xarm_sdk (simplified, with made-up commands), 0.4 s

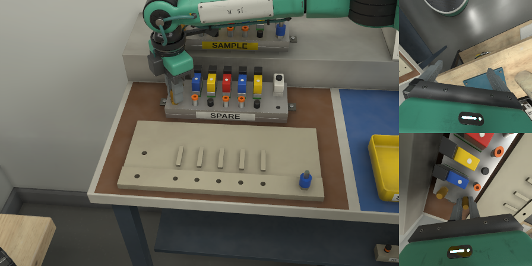R 753 -215 39, 0 0 -100, -95 31 0, 16. L 497 316 220, 0 0 -100, 0 100 0, 110. Base. Camera 226 255 636, 49 -50 -72, -75 -66 -5
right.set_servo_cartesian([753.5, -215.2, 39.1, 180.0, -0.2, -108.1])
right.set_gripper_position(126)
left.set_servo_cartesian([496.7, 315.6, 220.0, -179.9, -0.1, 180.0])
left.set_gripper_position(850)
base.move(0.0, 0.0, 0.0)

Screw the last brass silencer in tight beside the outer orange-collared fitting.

right.set_servo_cartesian([754.0, -214.8, 39.2, 179.9, -0.3, -108.7])
right.set_gripper_position(242)
left.set_servo_cartesian([497.1, 315.7, 220.0, -180.0, -0.1, 180.0])
base.move(0.0, 0.1, 0.0)
